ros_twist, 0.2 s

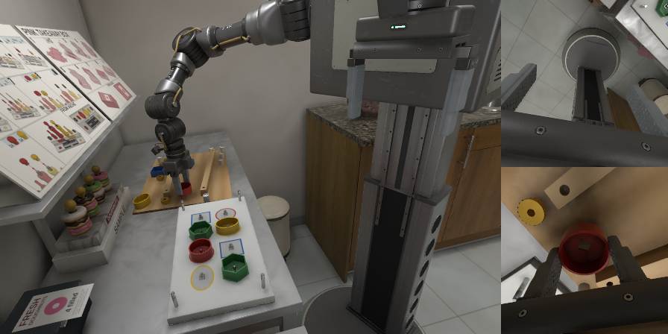R 398 -516 50, 0 0 -100, -75 -66 0, 56. L 322 138 396, 0 0 -100, 0 -100 0, 110. Base. Camera 681 302 506, -52 -73 -44, -79 61 -8

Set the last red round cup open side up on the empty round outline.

right_twist: {linear: {x: -0.003, y: 0.029, z: 0.141}, angular: {x: -0.04, y: -0.01, z: -0.11}}
right_gripper: {position: 0.053}
left_twist: {linear: {x: 0.000, y: 0.000, z: 0.000}, angular: {x: 0.00, y: 0.00, z: 0.00}}
left_gripper: {position: 0.110}
cmd_vel: {linear: {x: 0.000, y: 0.000}, angular: {z: 0.00}}
